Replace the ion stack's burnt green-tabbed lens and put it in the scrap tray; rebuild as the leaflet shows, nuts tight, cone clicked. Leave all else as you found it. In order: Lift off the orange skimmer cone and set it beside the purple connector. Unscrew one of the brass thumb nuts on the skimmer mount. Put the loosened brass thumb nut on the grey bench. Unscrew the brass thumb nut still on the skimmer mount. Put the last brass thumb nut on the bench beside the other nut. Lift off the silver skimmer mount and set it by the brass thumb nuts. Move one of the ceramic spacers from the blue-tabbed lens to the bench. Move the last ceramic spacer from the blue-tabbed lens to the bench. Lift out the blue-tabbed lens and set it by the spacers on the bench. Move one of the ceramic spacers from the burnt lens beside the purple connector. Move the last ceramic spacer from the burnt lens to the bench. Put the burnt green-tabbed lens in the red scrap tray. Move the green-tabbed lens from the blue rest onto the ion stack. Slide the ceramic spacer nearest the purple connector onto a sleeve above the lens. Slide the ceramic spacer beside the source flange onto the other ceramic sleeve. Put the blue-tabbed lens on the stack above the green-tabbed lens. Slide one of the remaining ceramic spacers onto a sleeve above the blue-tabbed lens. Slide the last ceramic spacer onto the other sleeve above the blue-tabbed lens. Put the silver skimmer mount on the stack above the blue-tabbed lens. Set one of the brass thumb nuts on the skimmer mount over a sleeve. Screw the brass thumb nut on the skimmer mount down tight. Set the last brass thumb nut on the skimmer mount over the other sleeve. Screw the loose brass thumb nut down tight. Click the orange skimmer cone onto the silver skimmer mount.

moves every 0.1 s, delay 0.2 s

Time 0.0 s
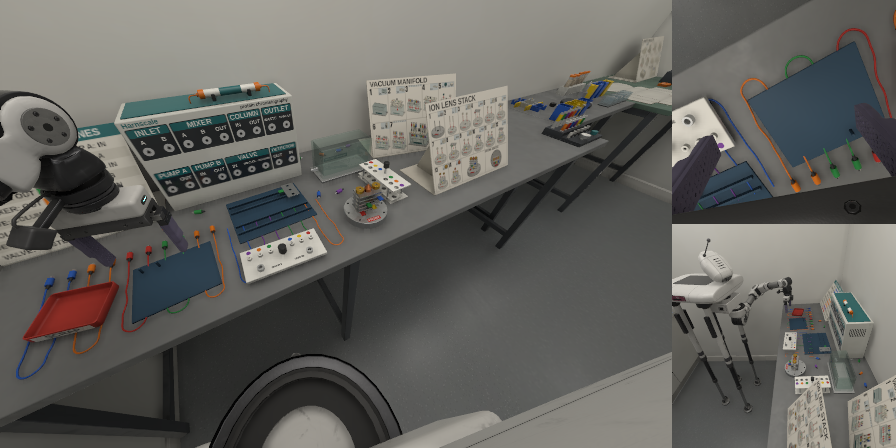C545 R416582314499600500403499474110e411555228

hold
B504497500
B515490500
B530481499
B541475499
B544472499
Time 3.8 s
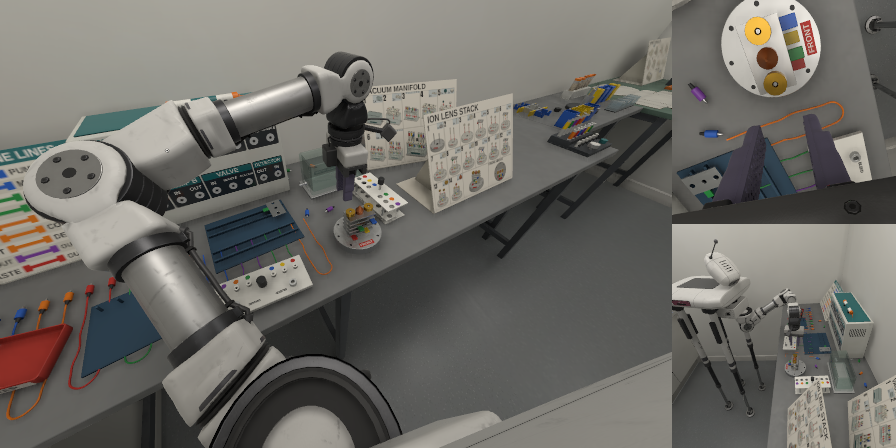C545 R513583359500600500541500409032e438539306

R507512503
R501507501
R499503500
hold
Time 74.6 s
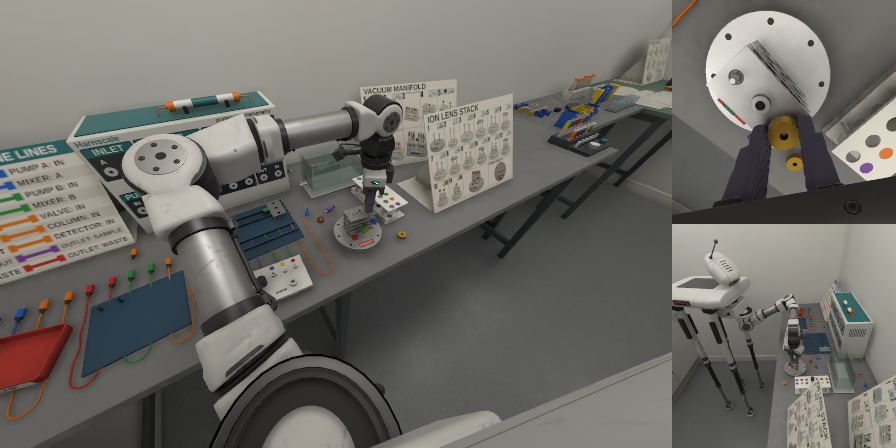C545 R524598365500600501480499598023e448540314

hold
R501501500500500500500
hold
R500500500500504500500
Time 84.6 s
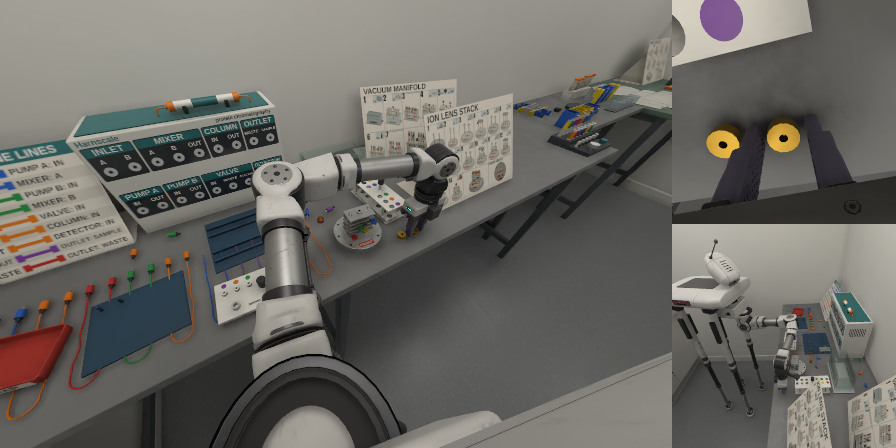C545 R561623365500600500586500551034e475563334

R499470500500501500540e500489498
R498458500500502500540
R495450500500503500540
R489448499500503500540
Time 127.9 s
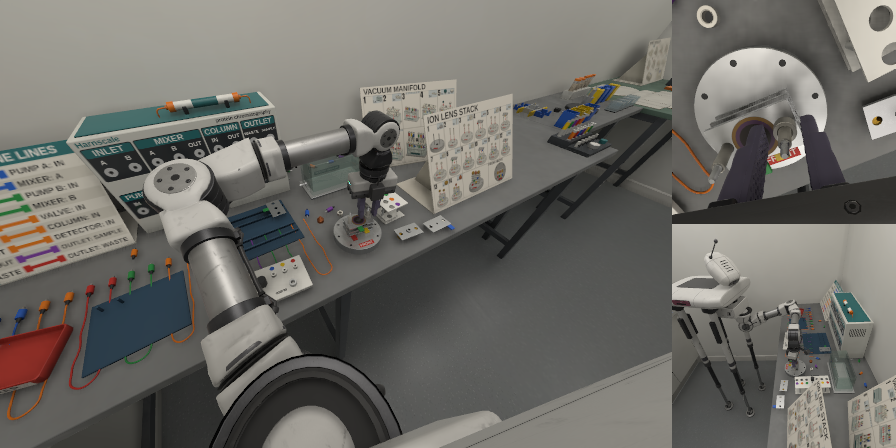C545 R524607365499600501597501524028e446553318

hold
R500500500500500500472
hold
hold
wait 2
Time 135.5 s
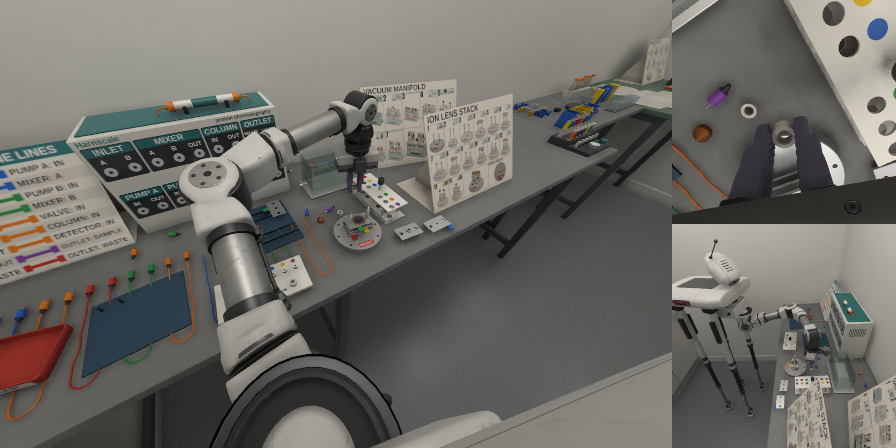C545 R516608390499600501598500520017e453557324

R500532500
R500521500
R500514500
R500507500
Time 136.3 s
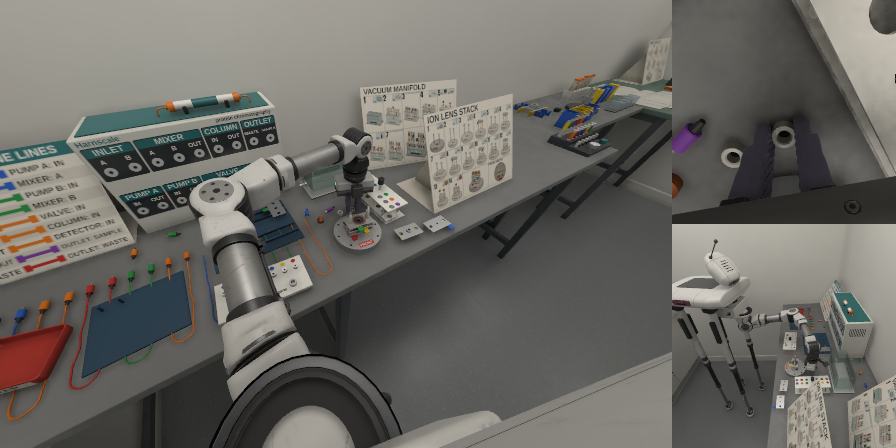C545 R516624390499600501598500520023e452565325

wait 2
R500493500
R500485500
R500471500500498500500
R500459499500496500540
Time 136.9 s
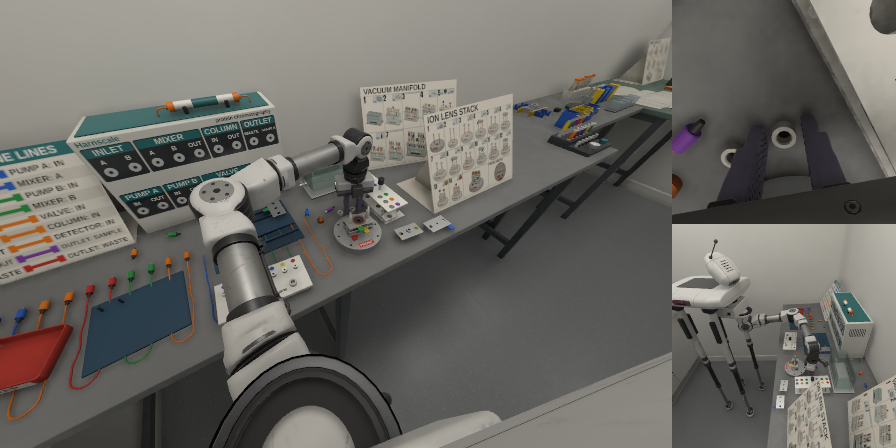C545 R516622390500600501598500520028e452564325

R501450497500494500540
R501448493500493500540
R502452483500493500540
R502460471500493500540
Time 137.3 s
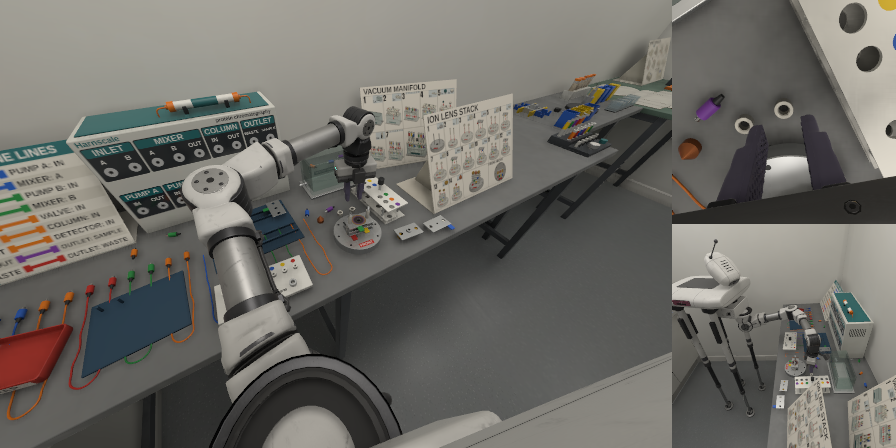C545 R516603389500600501596500527031e453554323

R502477458499493500540e482487484
R503493452499493500529
R503503455499494500500
R503504463500496500500
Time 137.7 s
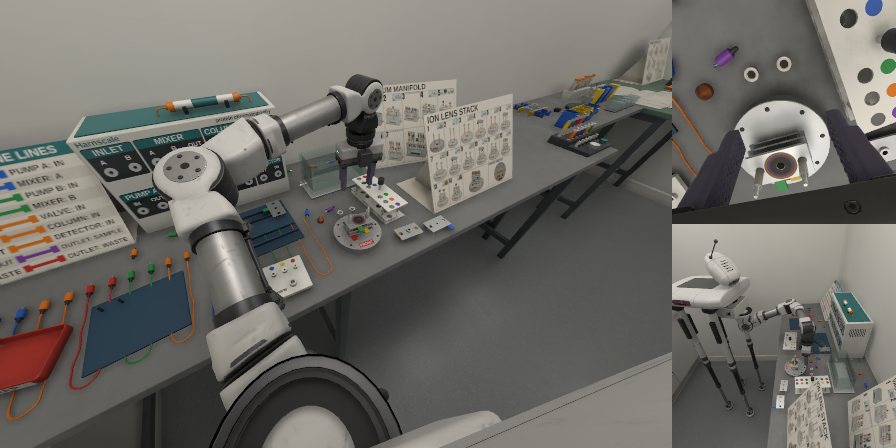C545 R517593377500600501593500536081e447548317

R502503474
R501502484
R500501493
R500501497
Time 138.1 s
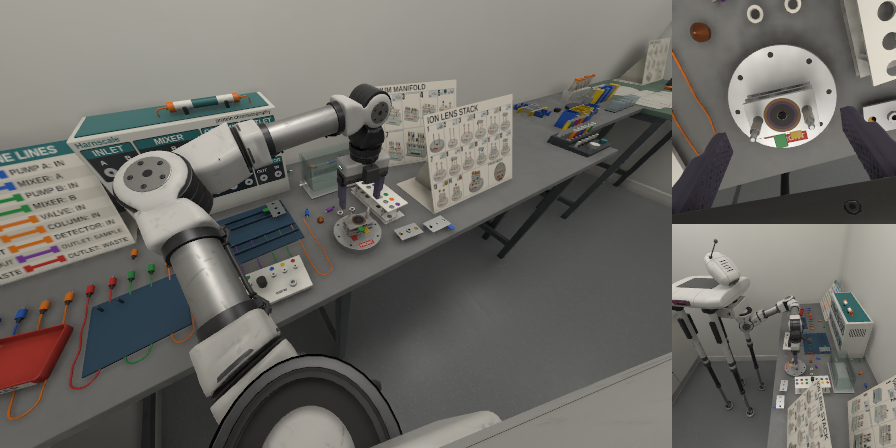C545 R518594363500600501592500540089e442547313

hold
hold
hold
R500519501
R500537501
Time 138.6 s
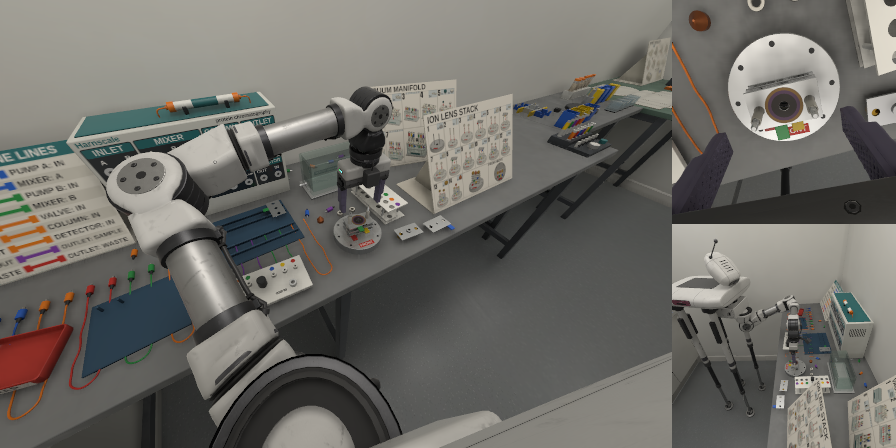C545 R518594362500600501592500540089e441547312

R500539500
R500526500
R500515499
R500509500
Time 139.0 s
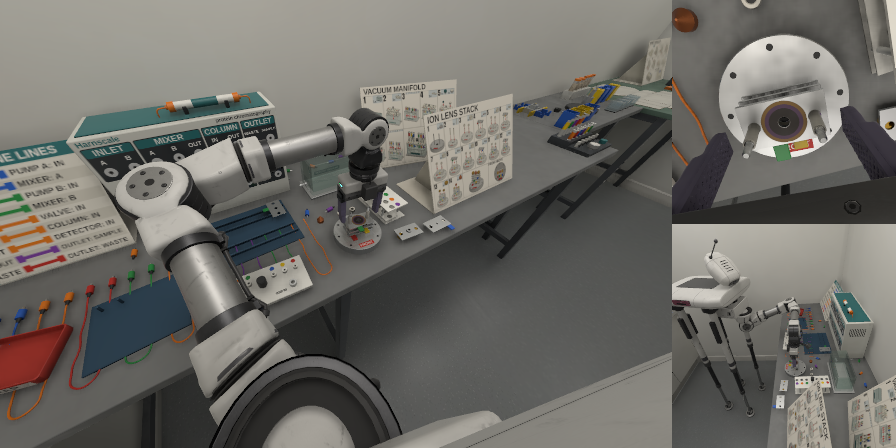C545 R518607362500600501592500540089e440552314

R500504500
hold
R500500500
R500500500500499500460
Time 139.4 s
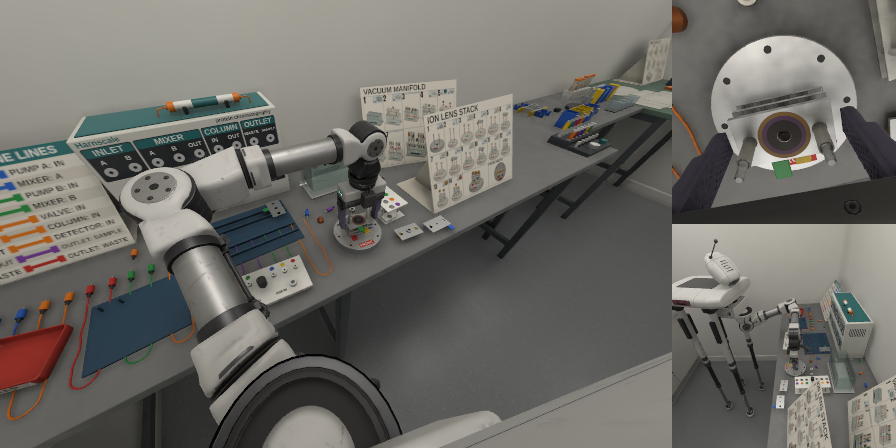C545 R518609362500600501592500540089e440553314

R500500500500499500460
R500500500500500500460
hold
R500500500500500500460
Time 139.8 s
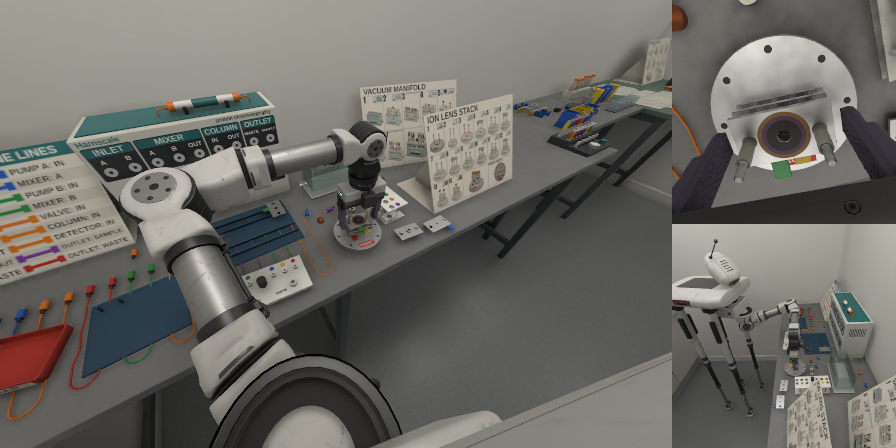C545 R518609362500600501592500540075e440553314

R500500500500500500490
R500500500500500500490
R500500500500500500490
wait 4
R500498500
R500496500
R500493500
R500491500
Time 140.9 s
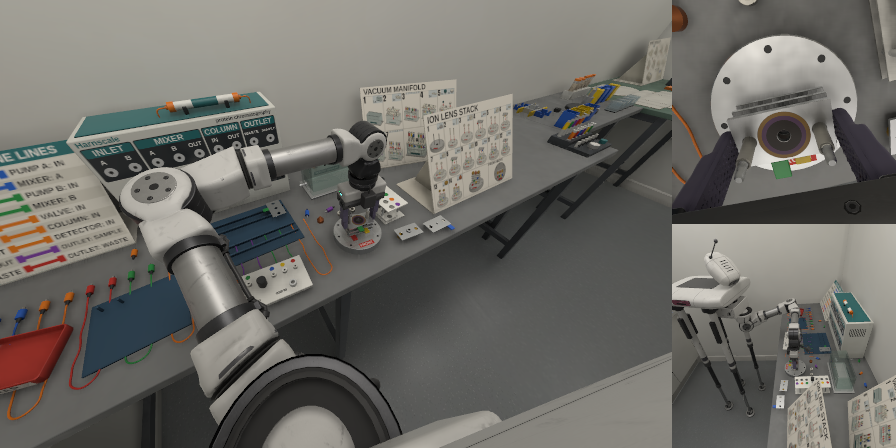C545 R518609362500600501592500540075e440553314

R500490500
R500488500
R500487500
R500484500
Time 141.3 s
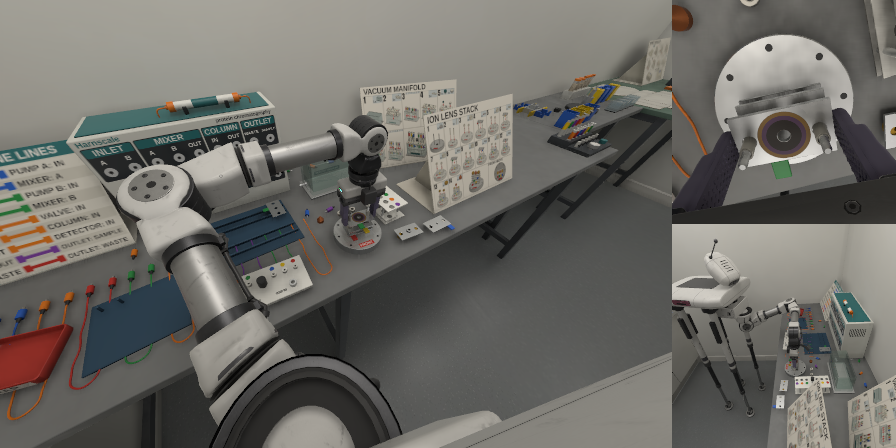C545 R518606362500600501591500540075e440551313

R500477500
R500471500e504490499
R497476498
R494486497
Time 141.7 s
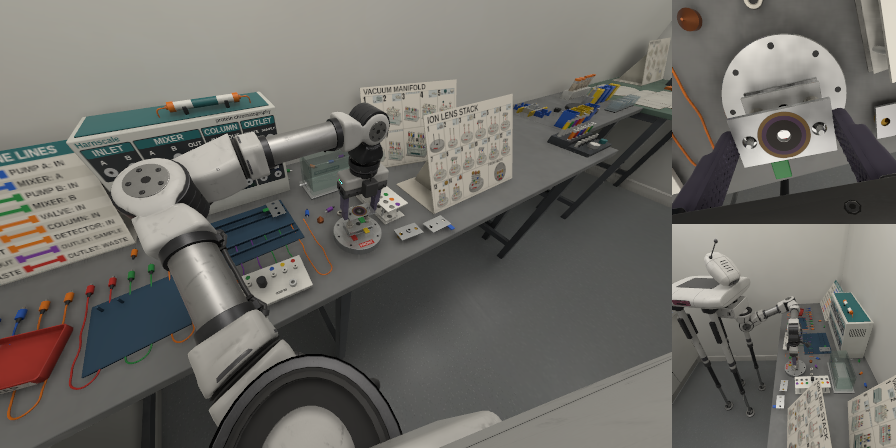C545 R518598362500600501592500540075e441548312

R494495497
hold
R500500500
hold
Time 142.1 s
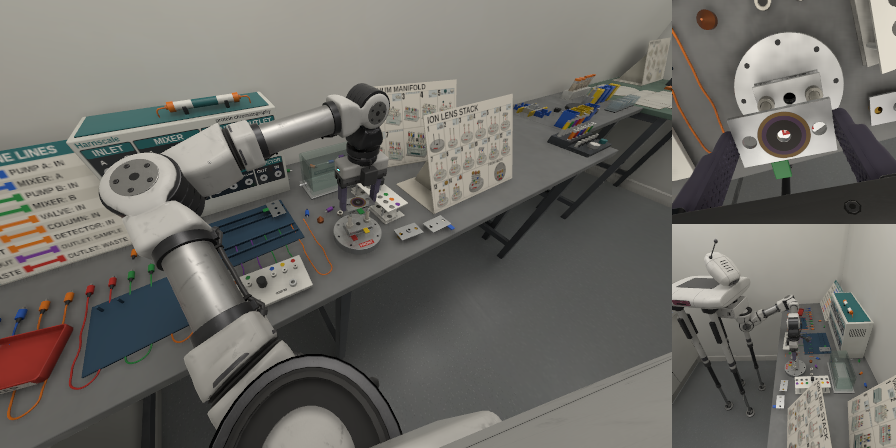C545 R516593361500600501592500540075e440546311

hold
R496494498
R490489495
R475488488
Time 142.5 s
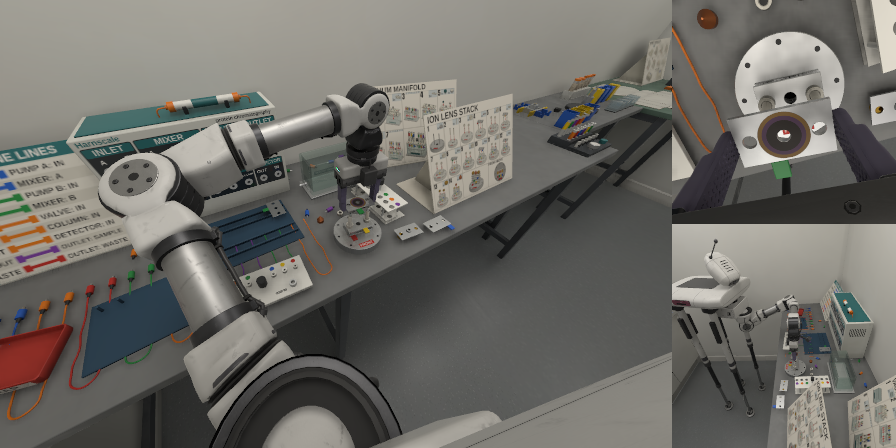C545 R516593361500600501592500540075e440546311

R460492482
R449496478
R447498476
R446499475e467511456
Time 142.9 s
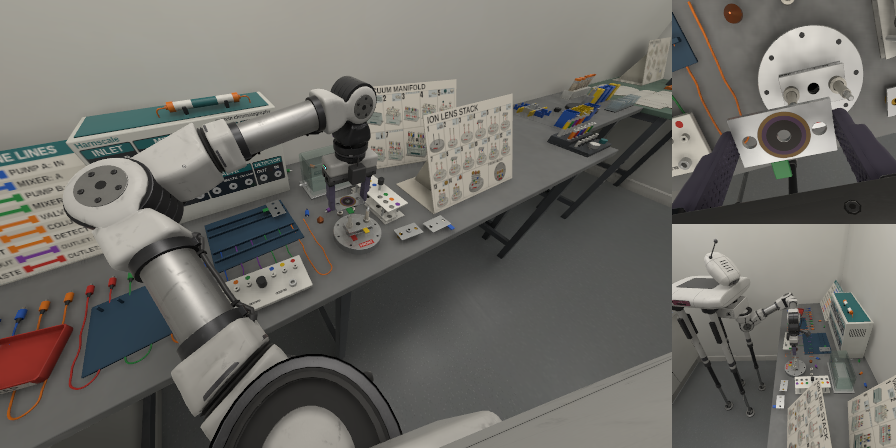C545 R504589356500600501592500540075e430546300

R446500475e469513454
R446500475e473511452
R446499476e479497445
R446499475e483496444
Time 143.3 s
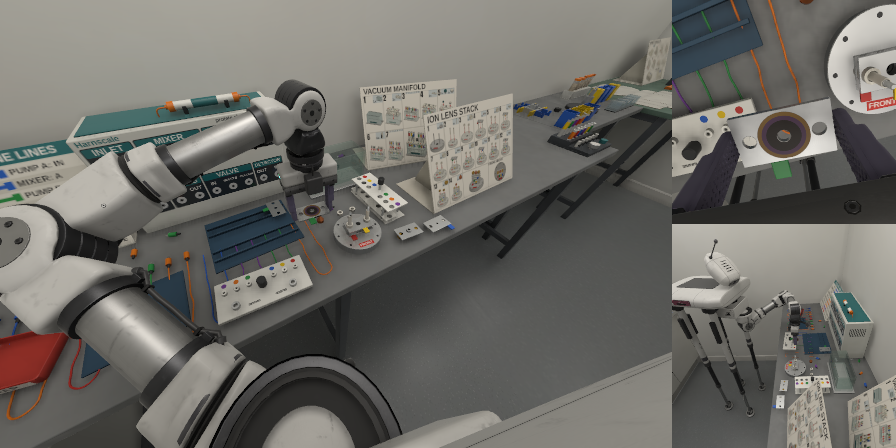C545 R483589346500600501592500540075e417550281

R446499475500500501500
R446500475e489503446
R446500476e494498446
R446500476e497500450
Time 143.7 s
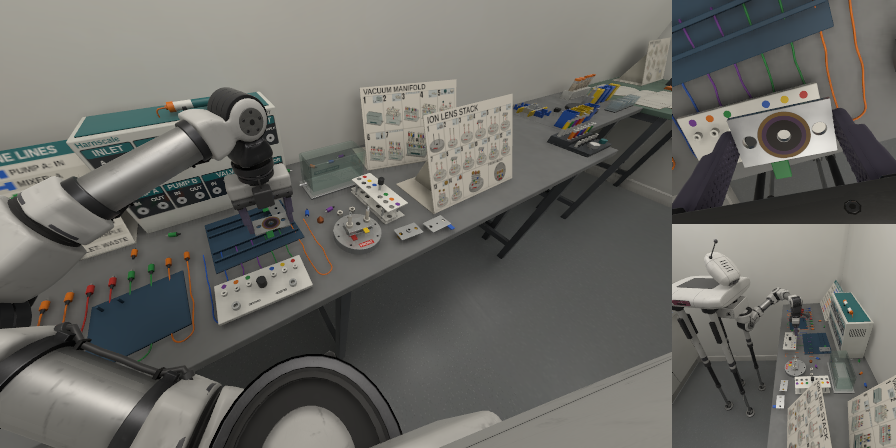C545 R458588335500600501592500540075e411551259

R446500476e501497453
R446500476e504495454
R446499475e504499459
R446499475
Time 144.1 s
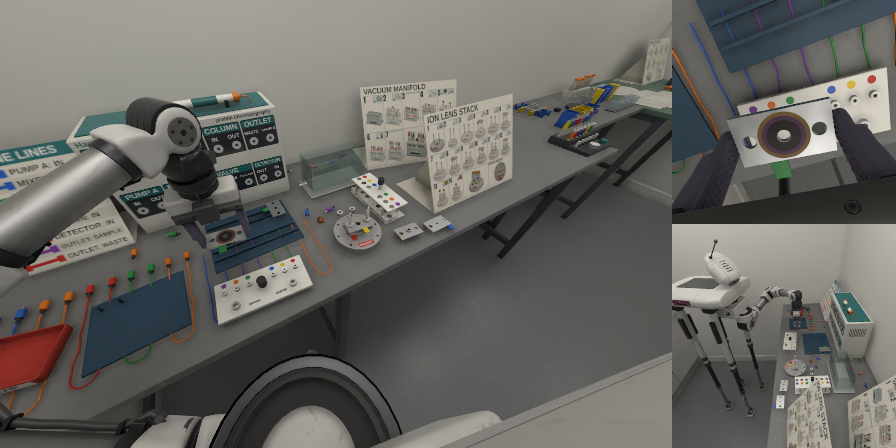C545 R436588325500600501592500540075e411549239

R446500476e506501468
R446500476e509494470
R446499475e508496475
R446499475
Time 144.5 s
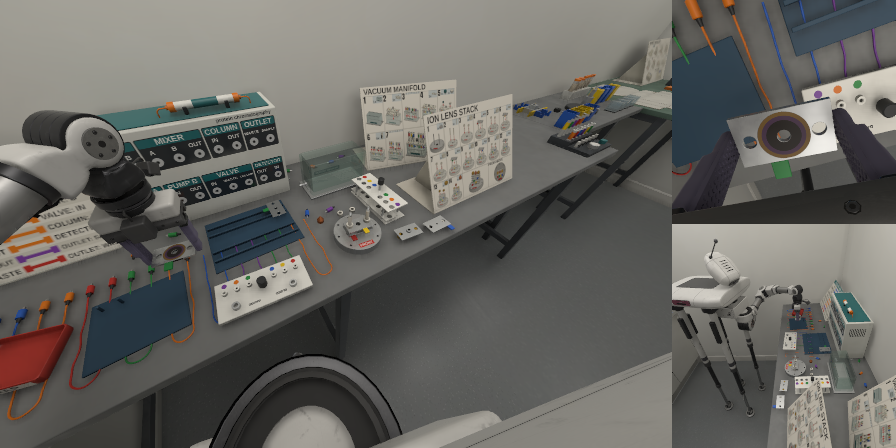C545 R414588315500600501592500540075e413550226

R446501476
R446500476
R446500476
R446500476e504494494
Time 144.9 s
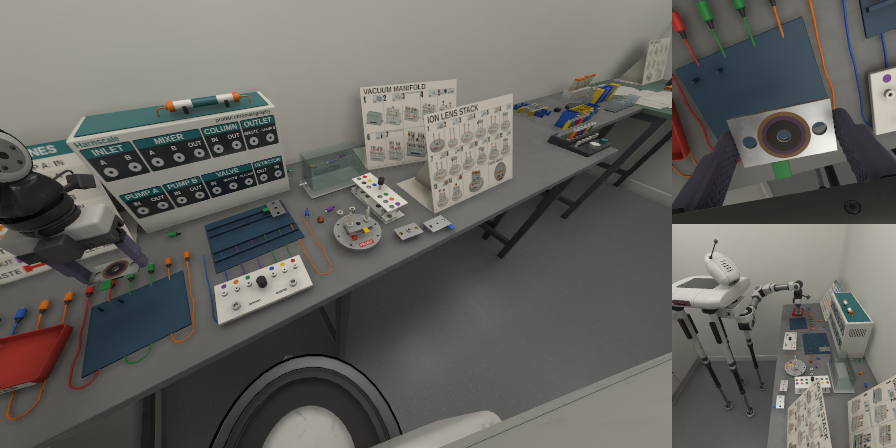C545 R394588307500600501592500540075e414552219

R446501476e504491497
R446499476501500501500e501495501
R446502476e497503506
R447509477
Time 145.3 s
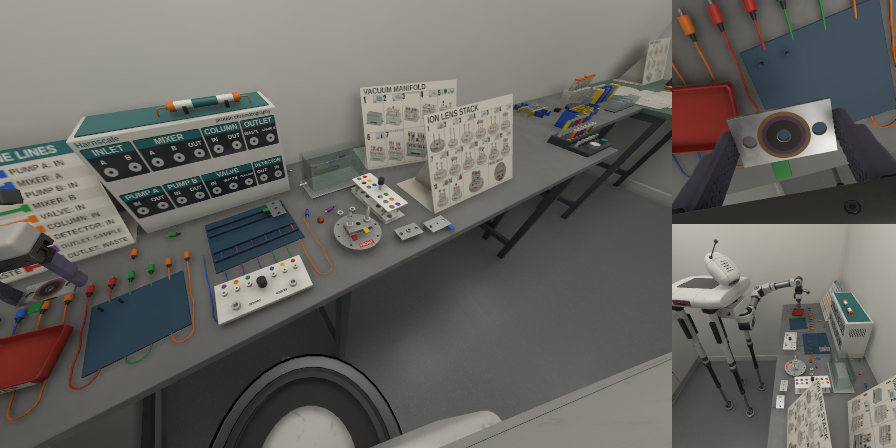C545 R372588297500600501592500540075e415550218

R451518479
R461532484
R472544489
R484547495
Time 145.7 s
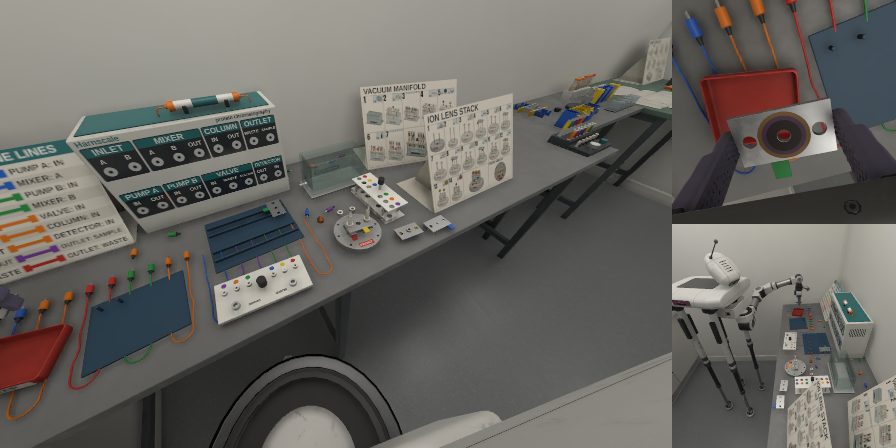C545 R352593287499600501592500540075e413555222

R493542499
R499530500
R500518501
R500508500
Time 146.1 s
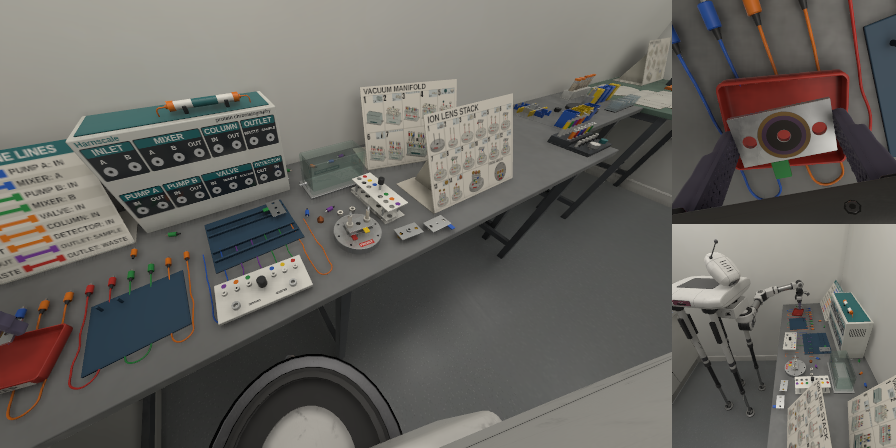C545 R346612285499600501592501540075e411563221

hold
hold
hold
R499500495
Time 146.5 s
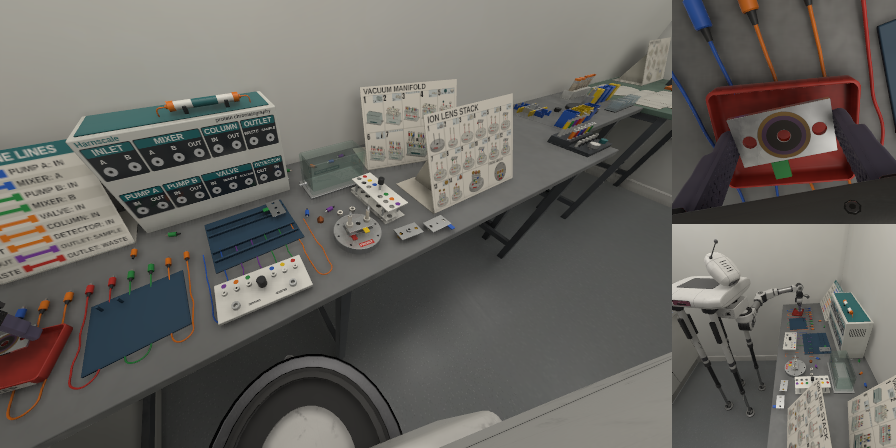C545 R346614285499600501592501540075e411564221

R498502490500501500500
R497509489
R498516492
R499520496
R500518499
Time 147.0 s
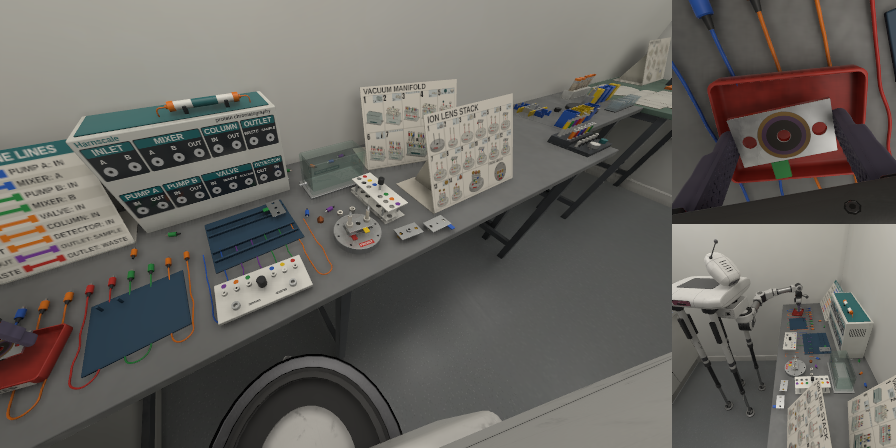C545 R345617282499600501592501539075e412566218

R500513501
R500509500500500500510
R500504500500500500508
hold
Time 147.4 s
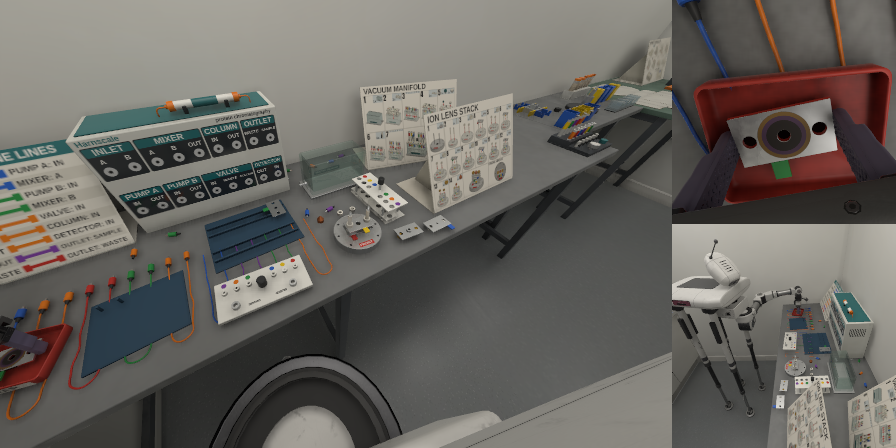C545 R345623281499600501592501539075e411569218

R500503500
hold
hold
hold
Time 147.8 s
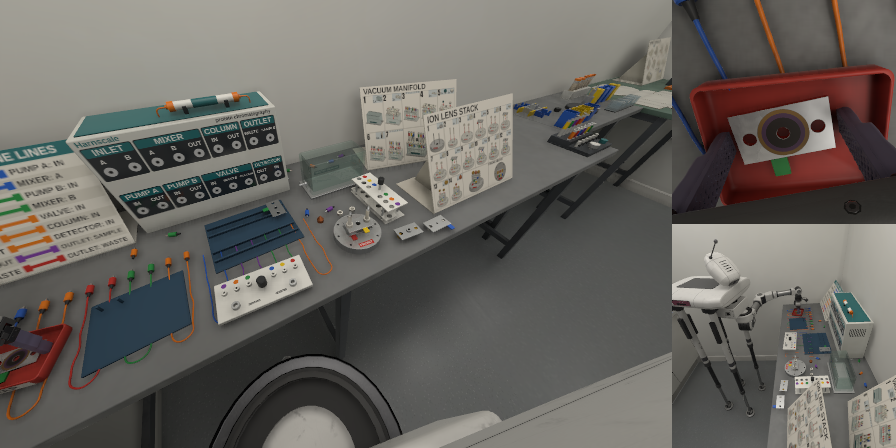C545 R344623281498600501592501539083e411569218

hold
R500495500
R500485500500500499506
R500467500
R501453500500501500500
R503444503500504500500
R507443507500508500500
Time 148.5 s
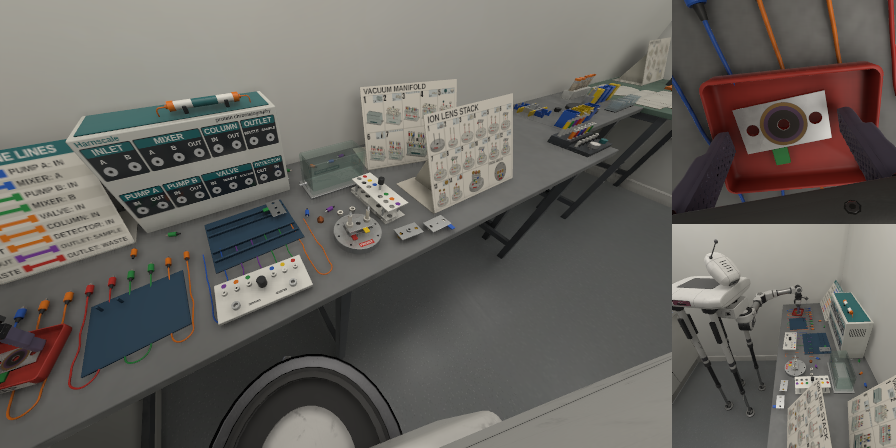C545 R345614281499600501592500539089e412563219

R517450516500511500500
R526459525500514500500
R535475535500516500500
R539487540500516500500
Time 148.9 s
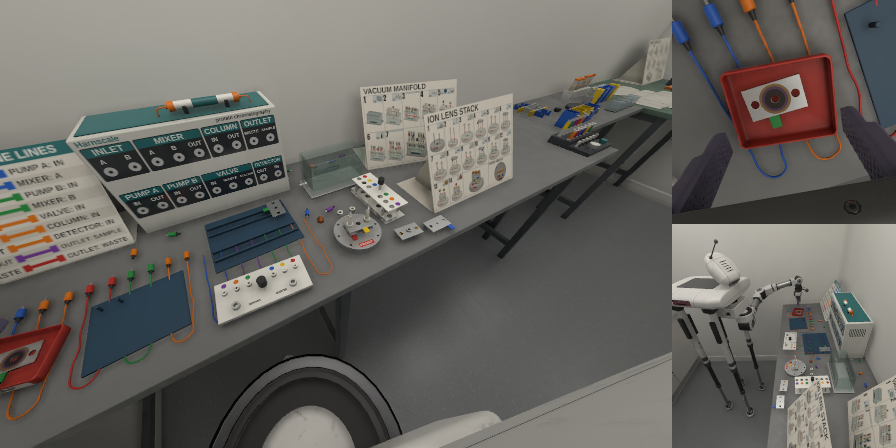C545 R351591287499600501597501525089e413553222

R542497542500515500500
R542499542500515500500
R542500542500515499500
R542500542500515499500
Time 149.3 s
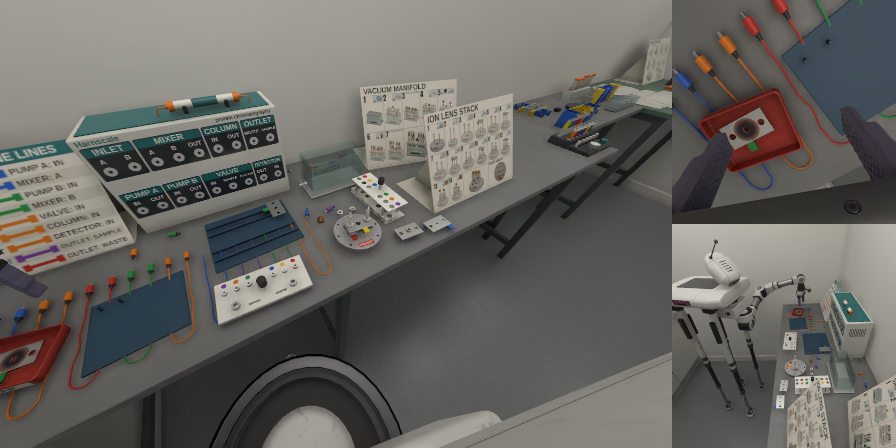C545 R368588304499600501600501504089e413551226

R543500543500516500500
R543500542500516500500
R542500542500515500500
R542500542500515500500
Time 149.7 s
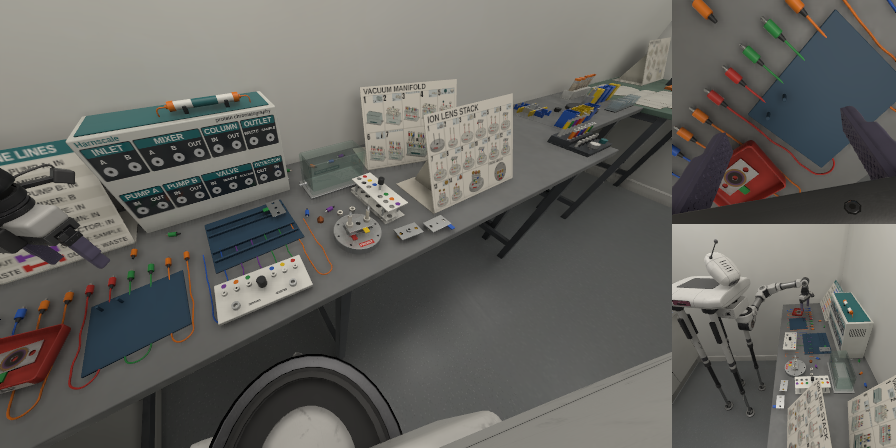C545 R383588319499600501599501485089e411550235

R542500542500515500500
R542500542500516500500
R542500542500516499500
R542500543500516500500
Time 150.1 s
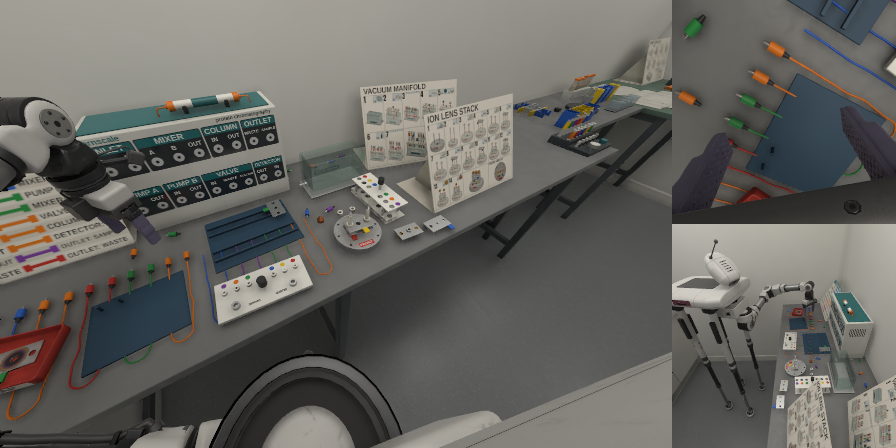C545 R402588337499600501592501461089e411549248

R542500543500515500500
R542500542500515500500
R542500542500515500500
R542500542500515500500
